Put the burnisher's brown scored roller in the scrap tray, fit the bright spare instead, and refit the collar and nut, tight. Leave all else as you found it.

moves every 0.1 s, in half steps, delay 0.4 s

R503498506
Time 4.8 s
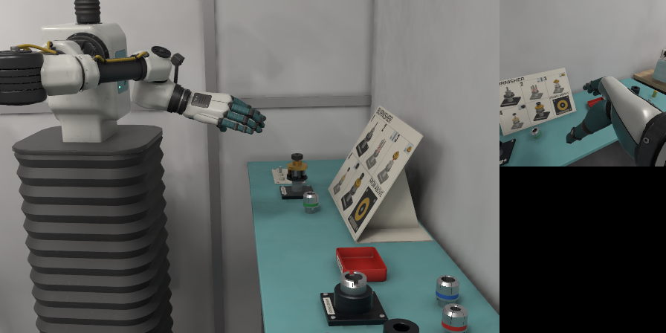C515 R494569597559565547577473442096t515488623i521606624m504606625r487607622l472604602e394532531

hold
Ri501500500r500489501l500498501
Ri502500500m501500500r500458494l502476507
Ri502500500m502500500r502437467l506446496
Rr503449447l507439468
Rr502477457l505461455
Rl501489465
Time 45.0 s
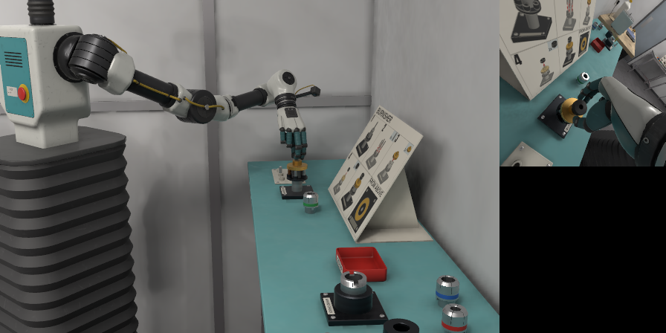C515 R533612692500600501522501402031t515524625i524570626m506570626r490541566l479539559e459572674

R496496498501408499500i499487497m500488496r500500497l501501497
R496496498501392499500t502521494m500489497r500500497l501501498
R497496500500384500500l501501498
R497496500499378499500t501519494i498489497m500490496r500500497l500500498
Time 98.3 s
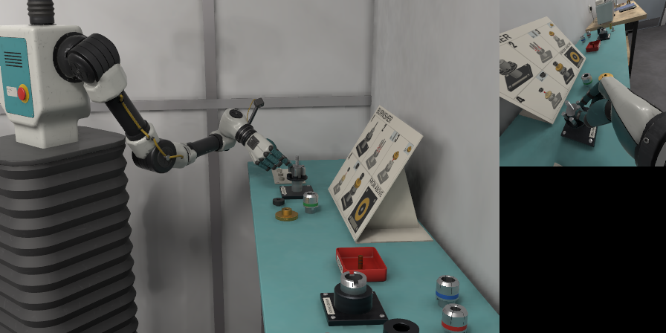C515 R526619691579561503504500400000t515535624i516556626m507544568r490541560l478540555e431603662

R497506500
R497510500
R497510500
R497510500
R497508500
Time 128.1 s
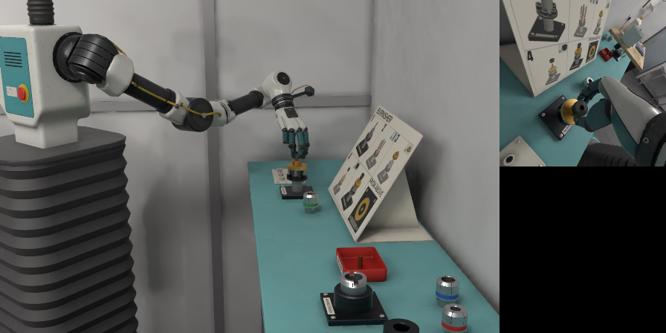C515 R533612692501600500525500403028t514526624i524568625m507568625r490542559l478541554e459571675

hold
Rl500500499
Rt502512498i499494499m500495499
R497496500500498500500t501505499i500497499m500498499
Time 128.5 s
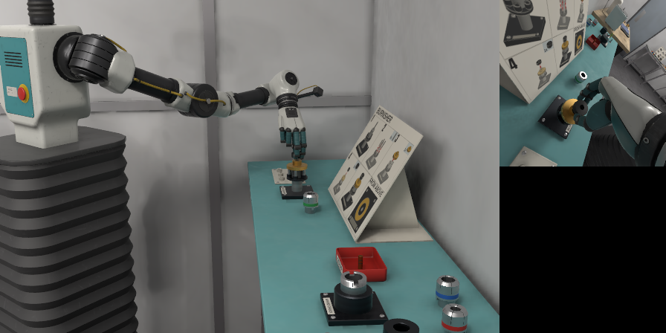C515 R533612692501600500514500401027t515526624i524568625m506568625r490543557l478542552e460567676

R497496500500492500500t500499500i500501500m500501500l500500501
R497498500500472500500t500497500i500502500m500503500
R497498500500446500500t500496500i500504500m500504500
R496496498500424500500t500496500i500504500m500504500
R494496497500408500500
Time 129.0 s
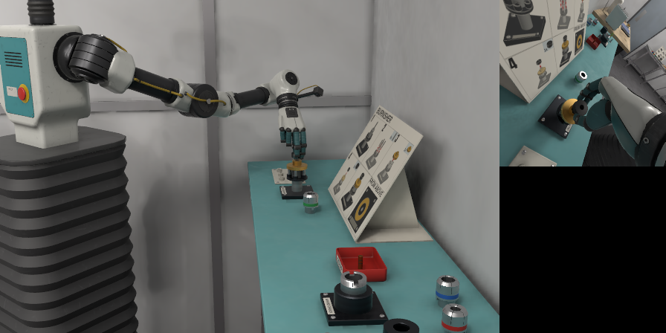C515 R533612692500600500515500401028t515526624i524569625m506568625r490543556l478542551e460568675

R494496497500396500500t500498500r500499502l500500501
R496496498499390499500r500498506l501498505
R496496498499386499500t500499500r500499504l501499503
R496496498499386499500l501498505
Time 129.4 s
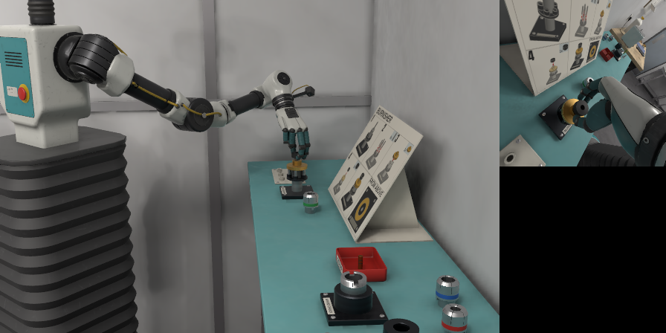C515 R533612692500600500551500414036t515522624i524573625m506573625r490543556l477542552e454584668

R497496500500384500500r500498504l501499504
R497496500500384500500l501499503
R499496499501386501500
R499496499501388501500m501501500r500500502l500500501
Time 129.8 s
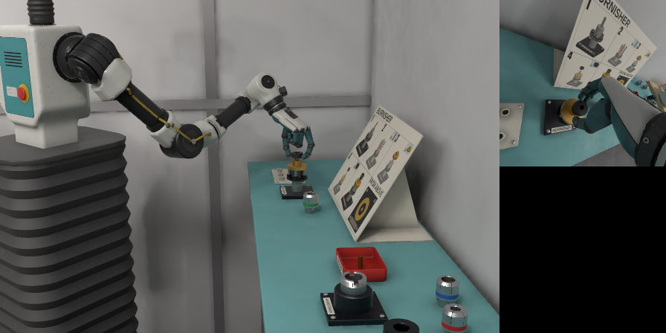C515 R533612692500600500596500471038t515520624i524574625m506573625r490541561l478540555e450597653

R497494500501386501500
R497494500501386501500r500501501
R499494499501386501500r500501501
R500494500503388503500
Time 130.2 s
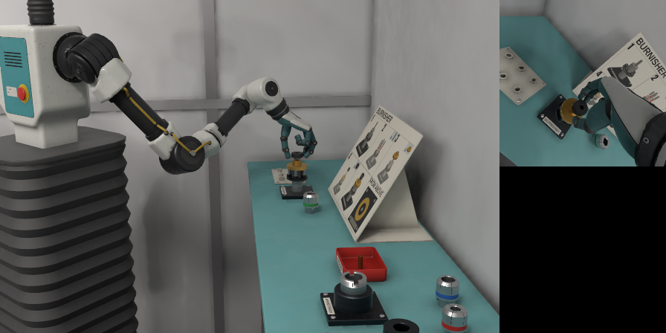C515 R533612692500600499589500546038t515520624i524574625m506573625r490539564l479539559e456597633

R500494500503392503500
R500494500501400501500
R500494500501408501500
R497494500501418501500
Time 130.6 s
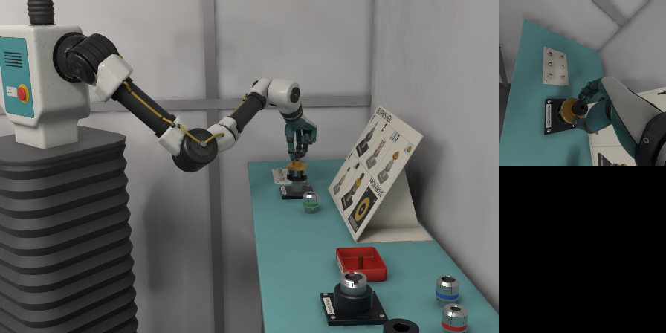C515 R533612691501600498532501595039t515520624i524574625m507574625r490540566l478539560e466587626

R496494501500428500500
R494494500500440500500
R494494500500462500500
R493494498
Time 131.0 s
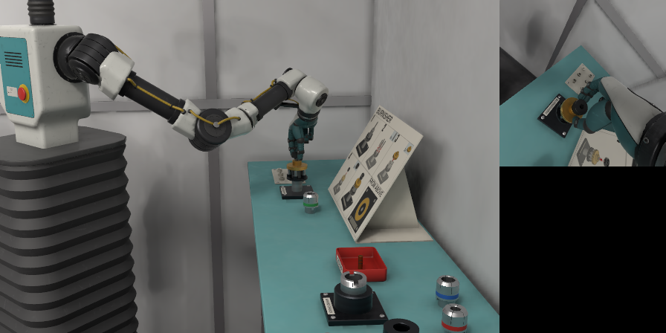C515 R534612691500600500468500595039t515520624i524574625m507574625r490540566l478539560e474575640

hold
hold
hold
hold
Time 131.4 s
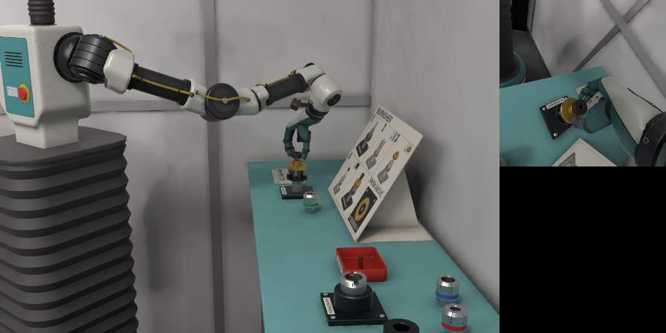C515 R534612692500600500437499578039t515520624i524574625m507574625r490540566l478539560e477563650

hold
hold
hold
R493496498500502500500t500505500i500496500m500495500
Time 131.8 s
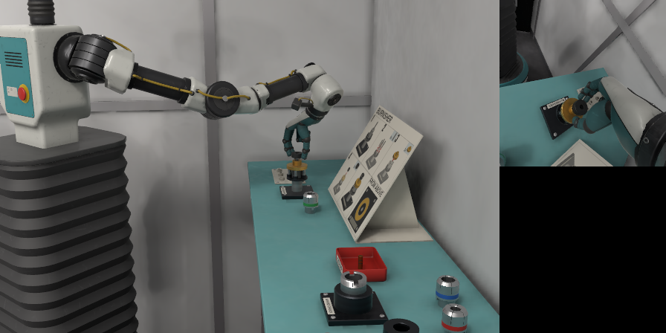C515 R534612692500600500437500578039t515520624i524574625m507574625r490540566l478539560e477564650

R493496498500504500500i500495500
R494496500500508500500t500505500m500495500
R496494498500516500500t500504499m499498499
R496496498499536499500t501519495i499491498m499491497r500500498l501500498
R496496498500554497500t503532488i498484495m499485494r500500497
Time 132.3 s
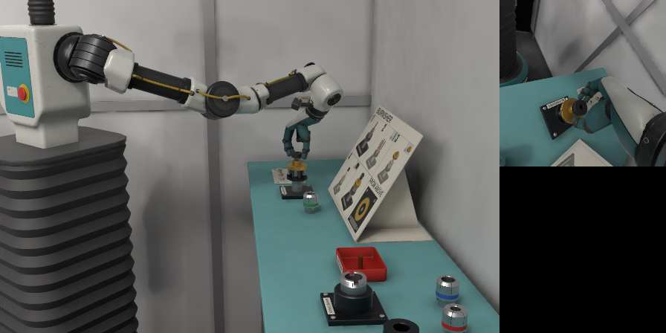C515 R533612692500600500438500578034t515522624i524572625m507572625r490540566l478539560e476565649

R494496500501568499500t504533487i497483495m499484494l501500497
R494496500503584500500t504530488r500500497
R494496500501598501500t504525491i498486496m500487495r500500497l501500497
R494496500500606500500t503521494i499488497m501490497r500500497
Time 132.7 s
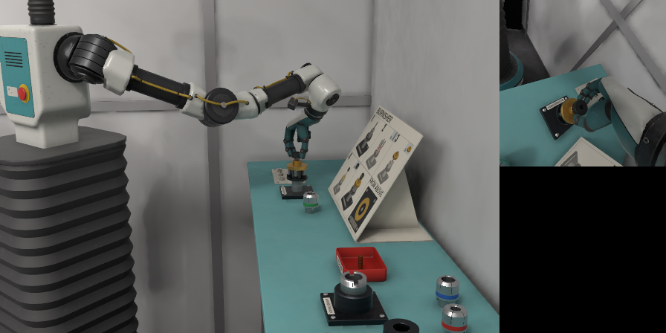C515 R534612692500600499452501588027t514527624i524569625m506568625r490540565l479539559e474573642

R494496503500610500500t503516496i499490498m501492498r500500497l500500498
R494496503500612500500t503512497i499493498m500494498r500500497l500500498
R494496503501612499500t503509498i499495499m500495499l500500498
R496496501500614500500t503506499i499496499m500497499r500501498l500501498
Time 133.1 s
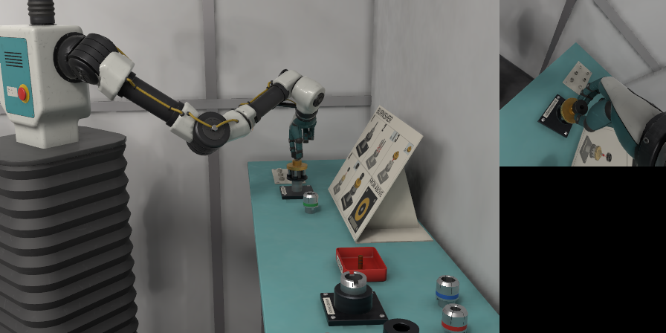C515 R533612691500600500508500600025t514528624i524569625m506568625r490540561l479539555e467586627

R496496501500614500500m500496499
R496496501497614500500t502508498i499495499l500501499
R496496501497612500500t502510498i499494499m500495498r499501499l500501499
R496498501497614500500t502511498l500501499
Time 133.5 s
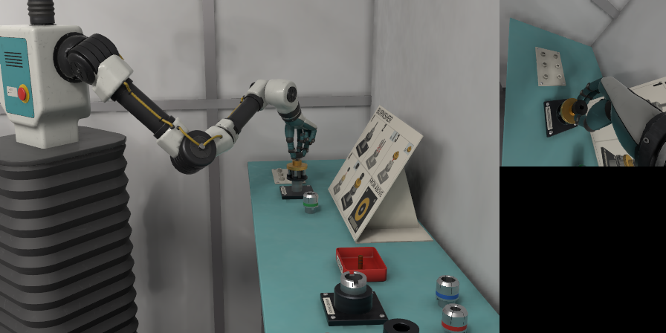C515 R533612692500600500573500568027t514526624i524569625m506568625r490540558l479539553e457596631

R496496501497612500500t502512497i499493498m500494498r500501499l500501499
R496496501497614500500r500501499
R497496503499612501500t502511497r500502499
R497496503499610501500
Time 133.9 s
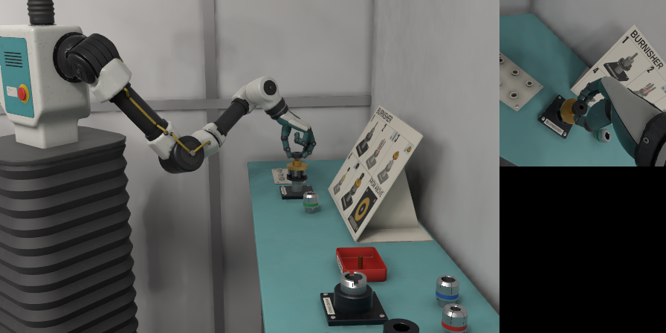C515 R533612692500600501600500499027t515526624i524569625m506568625r490541557l478541551e450597650

R496496501499606501500t503514496m500494498
R496496501497594500500t504516496i499493498m500493498
R496494501499580501500t504517495i499492498
R496494501499554501500t504518495i499491498m499492497
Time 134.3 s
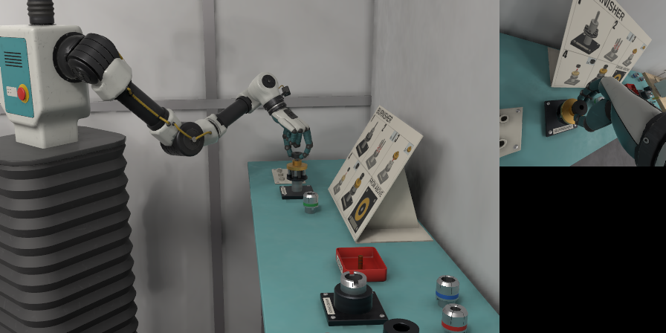C515 R533612692500600501572501431027t514526624i524568625m506568625r490543556l478541551e453586666

hold
Rt504517496
hold
hold
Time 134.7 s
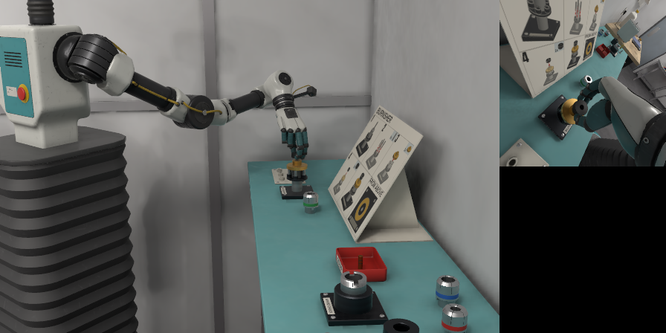C515 R533612692501600500520500402026t514526624i524568625m506568625r490543556l478541551e460569675

R496494498500496500500t502511498i499494499m500495499
R496494498500488500500t500502500i500499500m500499500
R497496500500464500500t500498500i500501500m500501500
R497496500500440500500t500497500i500503500m500504500
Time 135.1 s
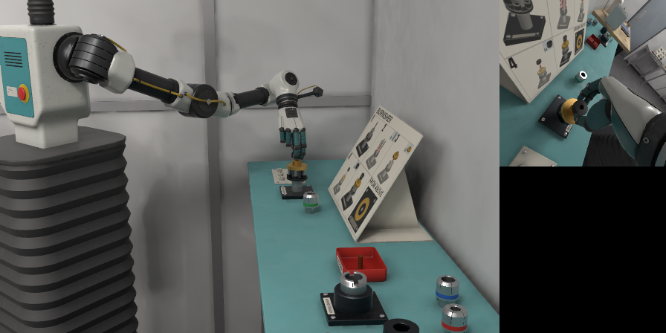C515 R533612692501600500514500401026t515527624i524568625m505568625r490543556l478541551e460568676

R494496500500420500500t500496500i500504500m500504500
R493496498500402500500
R494498497500392500500t500497500m500502500r500499502l500499501
R497498497499388499500r500497503l500499504
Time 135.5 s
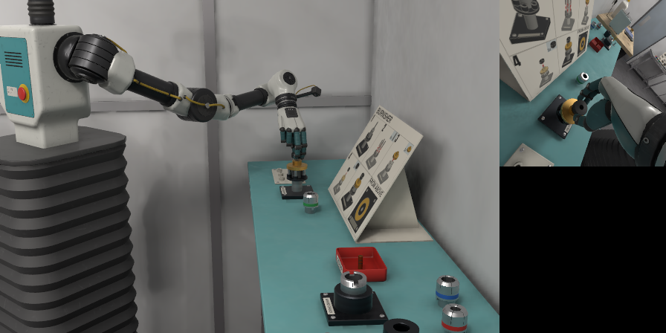C515 R533612692500600500529500404029t515525624i524570626m505569625r490543556l478541551e457576672

R499496499499388499500t500498500m501501500r500496505l501498506
R497496500499386499500m501501500r500499506
R496496498500386500500r500500505l500500502
R496496498500386500500r500500502l500500502
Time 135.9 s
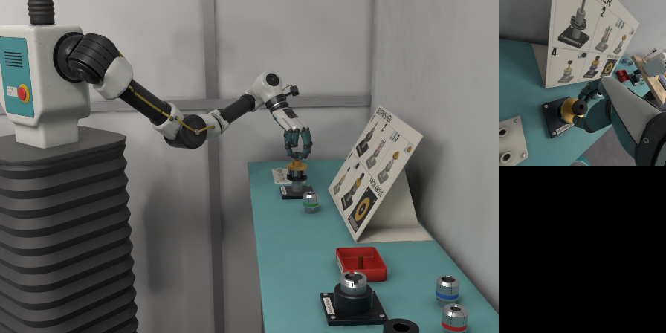C515 R533612692500600501582500442037t515521624i524574626m505573625r490542557l478541551e450593660

R497496500500386500500r500500502
R497496500501386501500r500500502
R497496500501386501500l501500502
R499494499501386501500
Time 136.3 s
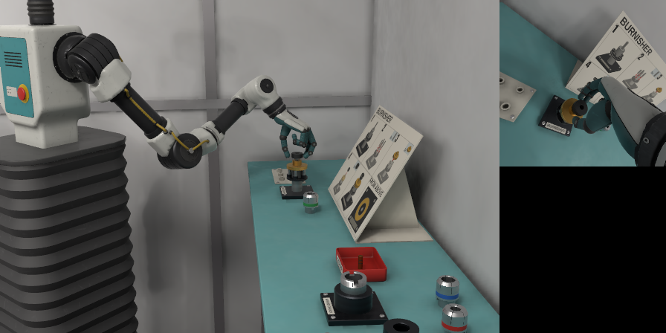C515 R533612692500600499599500515039t515520624i524574626m506574625r490540563l478540557e452599642

R499494499501388501500r500500501
R500494500503388503500
R500494500503392503500
R500494500501400501500
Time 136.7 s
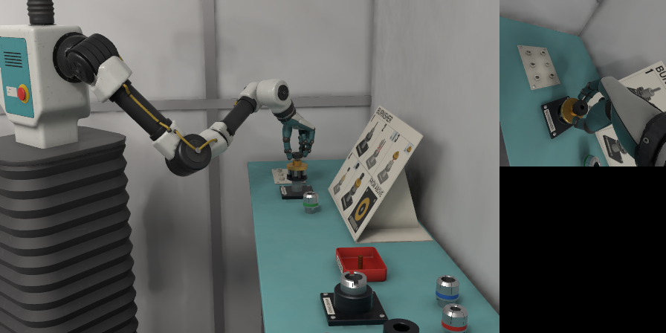C515 R533612692501600499568500573039t515520624i524574626m506574625r490540565l478539558e459595628

R499496501501408501500
R496496501500418500500
R496494501500432500500
R494492500500450500500
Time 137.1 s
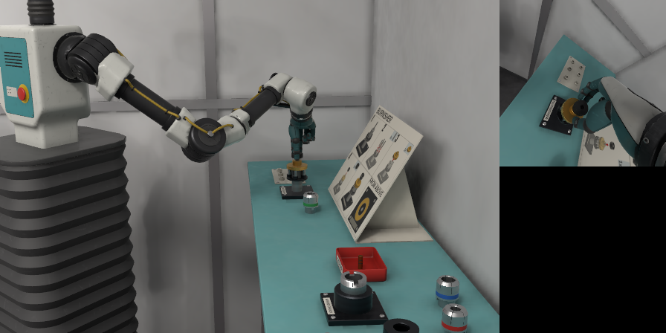C515 R533612691501600500492500600039t515520624i524574626m506574625r490540566l479539560e471581633

R493492498500472500500
hold
hold
R496496498
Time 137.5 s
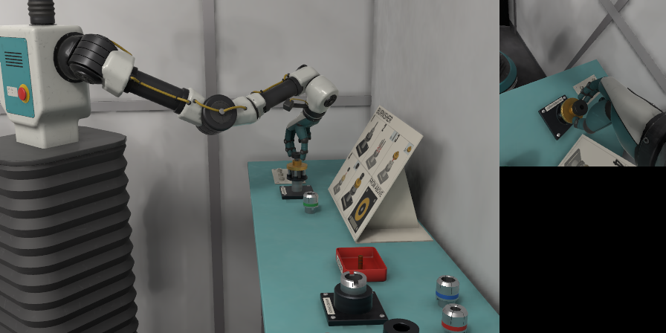C515 R534612692500600500444500583039t515520624i524574626m506574625r490540566l479539560e476567648

hold
Rt500505500i500495500m500495500
R497496500500502500500i500494500
R496496498500504500500t500505500m500495500
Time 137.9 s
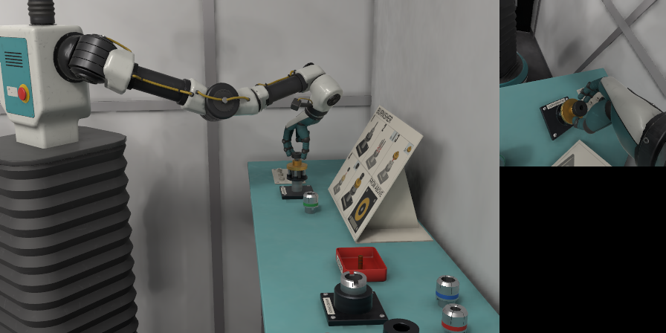C515 R533612692500600500437500578039t515520624i524574626m506574625r490540566l479539560e476565649

R496496498500508500500t500504499m500498499
R496496498499514499500t501516496i499492498m500493498r500500498l500500498
R496496498499534499500t503526491i498487496m499488495r500500497
R496496498500554500500t503527491i498486495m499487495l501500497
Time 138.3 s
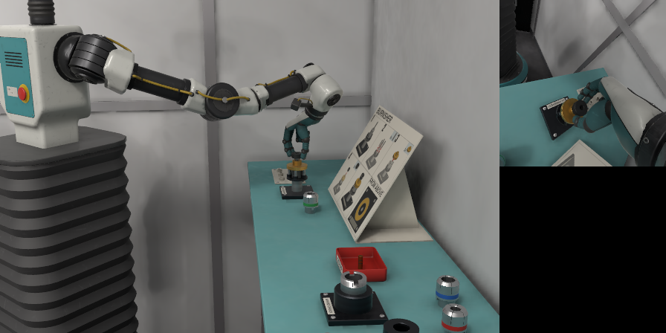C515 R534612692500600500438500578031t515524624i524569626m506570625r490540566l479539560e476565649

R494496497500568500500t503524492i498486496m499488496r500500497
R493494498500582500500t503521494i498488497m500490497r500500497l501500498
R494494500501594499500t503519495m500491497r500500497l500500498
R494496500501606499500t503516496i499491498m500492498r500500497l500500498
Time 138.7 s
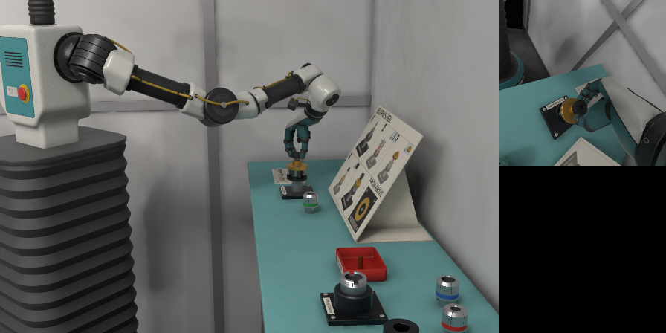C515 R534612692501600499451501587026t515527624i524568625m506568625r490540564l479539558e474573642

R494496500501612499500t503513497i499492498m500494498r500500497l500500498
R494496500500614500500t503509498i499494499m500495499l500501498
R496496501500612500500t503507499i499495499m500496499r500501498l500501498
R496496501500614500500t503506499m500496499l500501498
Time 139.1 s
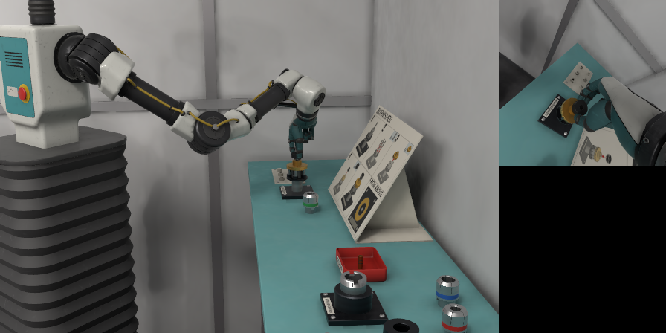C515 R533612692500600499505501600026t514527624i523568625m506568625r490540561l479539555e468586627

R496496501499614499500t502506499
R496496501499614499500t502505499i500495499m500497499r499502499l500501499
R496496501499614499500l500501500
R496498501497614500500r499501500l500500501
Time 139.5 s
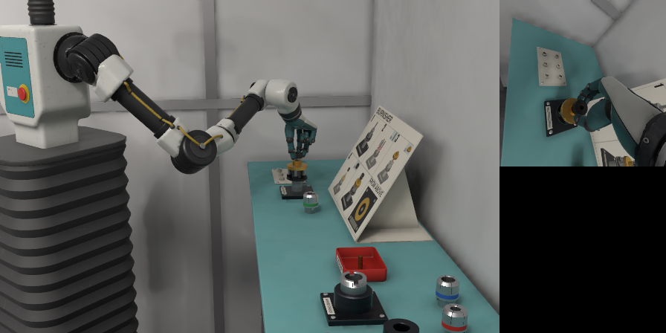C515 R533612692499600500572500569028t514526624i523569626m506569625r490540558l479540552e458596630

R496498501497614500500
R496496501497614500500t502507499m500496499
R496496501497614500500i499495499r500501500
R497496503497610500500t502508499r500501499l500501499
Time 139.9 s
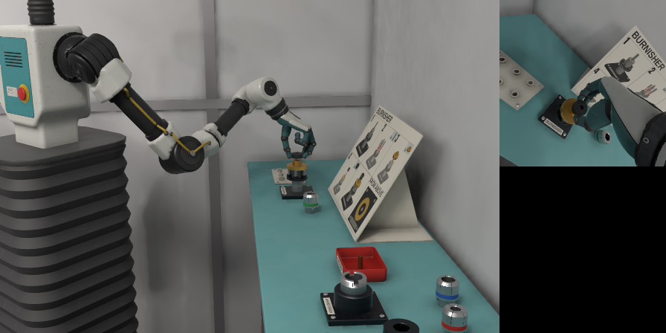C515 R533612692500600501600500501028t515525624i524569626m506569625r490542557l478541552e450598649

R497496503499606501500
R496496501499596501500t502507499m500497499
R496496501499582501500t502505499i499496499m500498499l501499500
R496496501499558501500t502504499i499497499r500499502l501499502
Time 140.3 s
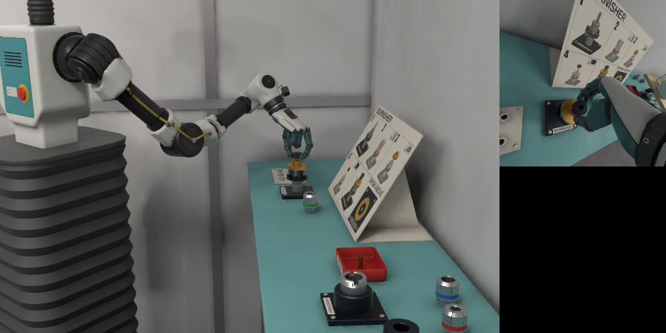C515 R533612692500600501573500432028t515525624i524568626m506568625r490542557l478541552e453587666

Rt502503499i499498499m500499499r500499503
Ri500497499m500497499l501499503
Rt503508498i499494499m500495499l500500501
R496494498500500500500t503514497i499491498m500493498r500500499
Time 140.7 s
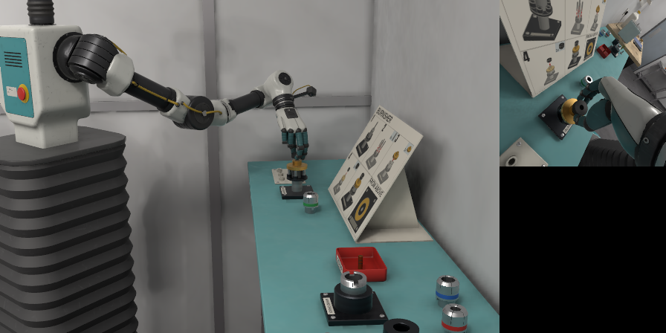C515 R533612692500600500521500402028t514525625i524568626m506569625r490543557l478541552e460569675

Rt503521494i498488497m500489497l500501498
Rt502515497i499491498m500493498l500500499
R497496500500496500500t500504499i500498499m500498499r500500501l501500500
R497496500500486500500t500498500i500502500m500502500l500499501
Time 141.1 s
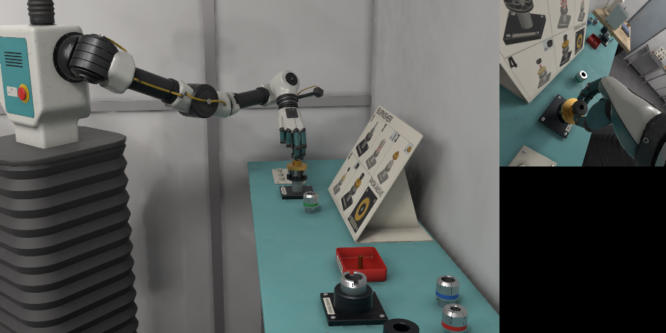C515 R533612692500600500514500401028t515525624i524568625m506568625r490542560l478541554e460568676

R497496500500462500500t500496500i500504500m500504500l500500501
R496496498499438499500t500495500i500504500m500505500
R494496500499416499500i500503500
R494496500500402500500i500502500r500500502l500500502
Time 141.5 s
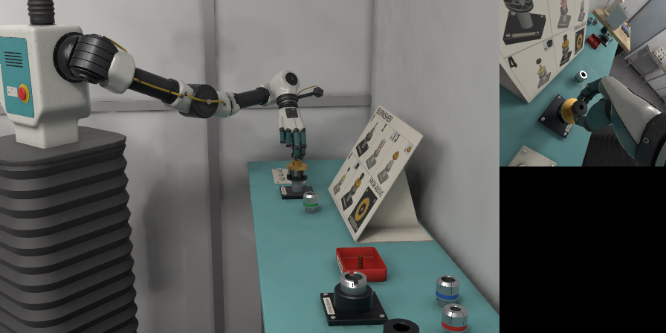C515 R533612692500600500516500401028t515525624i524569625m506568625r490542559l478541553e460569675

R496496498500392500500r500498503
R496496496500386500500t500499500r500499505
R497496497499386499500r500499503l500500502
R496496498500386500500r500500502
